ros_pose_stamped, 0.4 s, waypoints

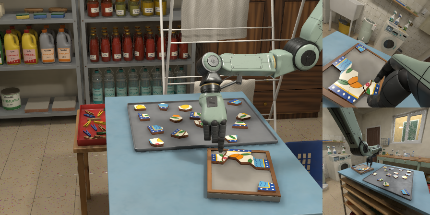R 415 455 75, -11 -4 -99, -33 95 0, 22, tips 19 27 149, 20 84 150, 8 52 90, -14 48 80. Base. Camera 53 1732 758, 38 -84 -39, -91 -41 1
pose: {position: {x: 0.4151, y: 0.4554, z: 0.0747}, orientation: {x: 0.165, y: -0.985, z: 0.009, w: 0.058}}
gripper: {position: 0.0216}
thumb: {thumb_x: 0.0191, thumb_y: 0.0274, thumb_z: 0.1486}
index: {index_x: 0.0197, index_y: 0.0842, index_z: 0.1504}
middle: {middle_x: 0.0079, middle_y: 0.0521, middle_z: 0.0898}
ring: {ring_x: -0.0137, ring_y: 0.0481, ring_z: 0.0795}
base: {forward: 0.0000, left: 0.0000, turn_left: 0.000}

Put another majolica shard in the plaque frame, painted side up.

pose: {position: {x: 0.4201, y: 0.2997, z: 0.0624}, orientation: {x: 0.243, y: -0.969, z: 0.011, w: 0.042}}
gripper: {position: 0.0221}
thumb: {thumb_x: 0.0192, thumb_y: 0.0269, thumb_z: 0.1486}
index: {index_x: 0.0193, index_y: 0.0843, index_z: 0.1503}
middle: {middle_x: 0.0078, middle_y: 0.0520, middle_z: 0.0898}
ring: {ring_x: -0.0137, ring_y: 0.0480, ring_z: 0.0795}
